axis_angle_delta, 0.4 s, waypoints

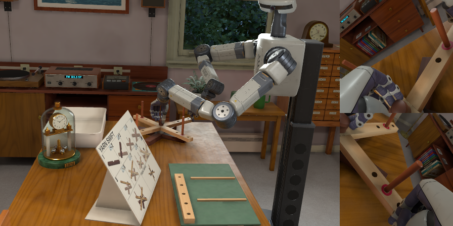R 427 -76 62, 0 0 -100, 90 -44 0, 0, tips 21 44 81, 17 48 124, 7 44 75, -10 40 66, -23 38 60. L 591 45 91, 0 0 -100, -32 95 0, 24, tips 15 -27 124, 22 -65 125, 3 -65 125, -13 -59 122, -28 -61 109. Base. Camera 509 1983 747, 2 -95 -30, -100 -4 5

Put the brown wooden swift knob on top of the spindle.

right position: 0.0 0.0 0.0; thumb: 0.0 0.0 0.0; index: 0.0 -0.1 0.0; middle: 0.0 0.0 0.0; ring: 0.0 0.0 0.0; little: 0.0 0.0 0.1
left position: 0.0 0.0 0.0; gripper: 3.7; thumb: 0.0 0.5 0.0; index: 0.0 -0.6 0.0; middle: 0.0 -0.7 0.0; ring: 0.0 -1.2 0.0; little: 0.0 -1.2 0.0
base: 0.0 0.0 0.0
